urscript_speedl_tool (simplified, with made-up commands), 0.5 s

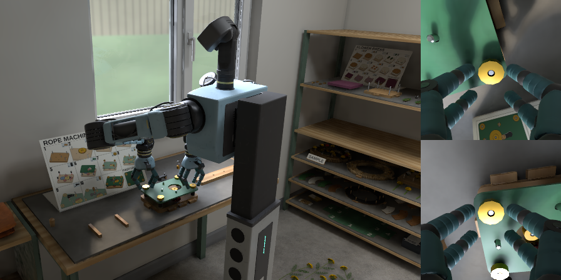R -55 743 1480, -1 100 1, -82 0 -57, 35, tips 19 -26 131, 19 26 131, -19 25 131, -19 -25 131. L -253 743 1453, 0 100 0, -93 0 -36, 35, tips 19 25 131, 19 -26 131, -19 -25 131, -19 25 131. Base. Camera 820, 1 34 94, 100 -4 0

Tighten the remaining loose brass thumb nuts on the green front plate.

right: speedl(in_tool([-0.002, 0.008, 0.001, 0.00, 0.00, -0.43]), a=5)
right: rq_move(175)
right: set_thumb([0.000, 0.000, 0.000])
right: set_index([0.000, 0.000, 0.000])
right: set_middle([0.000, 0.000, 0.000])
right: set_ring([0.000, 0.000, 0.000])
left: speedl(in_tool([-0.002, 0.009, 0.000, -0.01, -0.01, -0.45]), a=5)
left: rq_move(174)
left: set_thumb([0.000, 0.000, 0.000])
left: set_index([0.000, 0.000, 0.000])
left: set_middle([0.000, 0.000, 0.000])
left: set_ring([0.000, 0.000, 0.000])
set_base([0.000, 0.000, 0.000])
